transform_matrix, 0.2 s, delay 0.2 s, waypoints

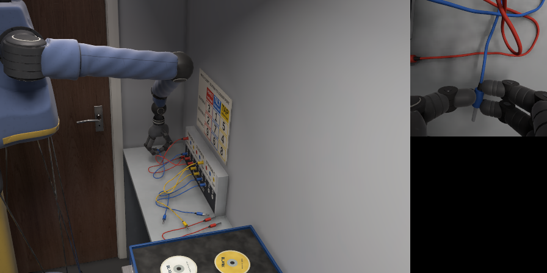R 705 146 48, 2 5 -100, -100 -2 -2, 5, tips 0 -15 158, 15 13 160, -15 13 160. Base. Camera -64 -1661 1144, 45 77 -45, 88 -48 6
matrix: 0.019 -1.000 0.016 0.705 -0.999 -0.018 0.047 0.146 -0.046 -0.016 -0.999 0.048; gripper: 0.005; thumb: 0.000 -0.015 0.158; index: 0.015 0.013 0.160; middle: -0.015 0.013 0.160
base: 0.000 0.000 0.000

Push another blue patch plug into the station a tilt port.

matrix: 0.010 -1.000 0.002 0.706 -0.998 -0.010 0.061 0.140 -0.061 -0.003 -0.998 0.112; gripper: 0.000; thumb: 0.000 -0.008 0.154; index: 0.015 0.006 0.157; middle: -0.015 0.007 0.157
base: 0.000 0.000 0.001
